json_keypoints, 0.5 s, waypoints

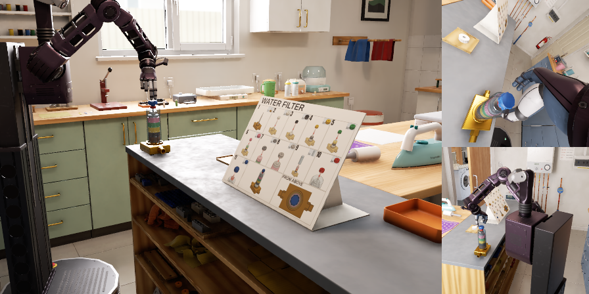R 455 -108 228, 0 0 -100, 3 -100 0, 52, tips 13 7 104, 20 72 105, 5 71 105, -9 34 56, -18 33 51. Base. Camera 447 -1765 419, 16 96 -24, 99 -17 -1
{"arm": {"points": [454.2, -108.1, 348.0, 453.3, -72.0, 228.1, 455.7, -143.8, 228.0], "thumb": [12.6, 7.1, 104.4], "index": [19.7, 71.8, 105.1], "middle": [5.1, 71.1, 104.8], "ring": [-8.5, 33.5, 55.9], "little": [-18.0, 33.0, 50.6]}, "base": [0.0, 0.0, 0.000]}

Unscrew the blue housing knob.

{"arm": {"points": [453.5, -106.8, 327.9, 451.8, -84.2, 207.8, 453.4, -130.5, 208.0], "thumb": [12.6, 20.1, 104.4], "index": [19.7, 58.6, 105.1], "middle": [5.1, 58.0, 104.8], "ring": [-8.5, 33.5, 56.0], "little": [-17.7, 32.6, 50.4]}, "base": [-0.1, 0.2, 0.000]}
